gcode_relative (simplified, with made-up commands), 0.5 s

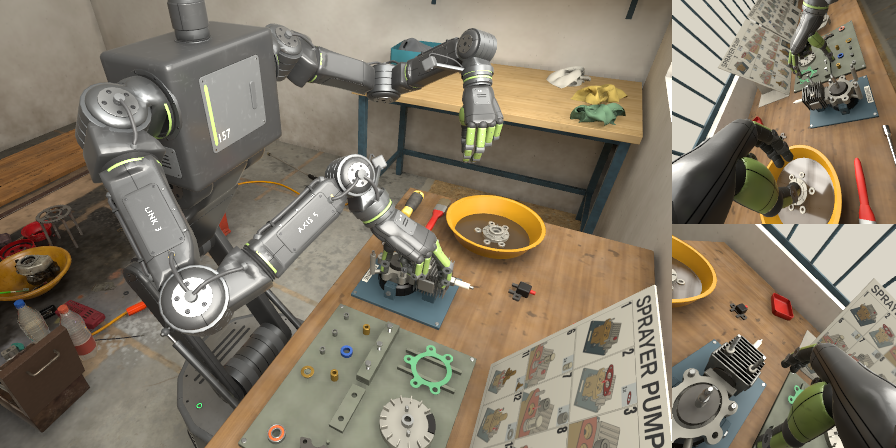R 496 -41 938, 5 2 -100, 99 14 5, 89, tips 15 -4 125, 24 99 125, 6 101 125, -10 40 66, -21 39 59. L 494 281 1032, 2 -1 -100, -48 87 -2, 26, tips 15 -26 124, 23 -67 125, 6 -67 125, -10 -40 66, -21 -39 60. Base. Camera 662 -599 1476, -40 69 -60, 87 49 -2

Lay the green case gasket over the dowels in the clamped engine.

T1 G91 G1 X41.6 Y-48.2 Z-20.9 A-1.3 B1.9 C36.6 S89.5
T1 M100 (thumb) -1.0 -5.0 -1.1
T1 M100 (index) -0.5 1.6 -0.4
T1 M100 (middle) 0.0 -2.0 0.4
T1 M100 (ring) 0.0 0.0 1.7
T1 M100 (little) -0.1 0.1 1.2
T2 G91 G1 X-0.1 Y0.3 Z-0.1 A0.0 B0.0 C0.0 S26.0
